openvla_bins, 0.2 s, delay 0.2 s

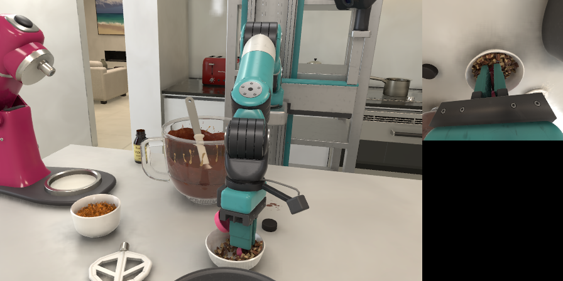R 58 179 609, -2 98 21, -45 18 -88, 9. Camera 418, 1 -95 -32

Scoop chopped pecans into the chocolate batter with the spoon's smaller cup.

126 126 129 117 137 102 0
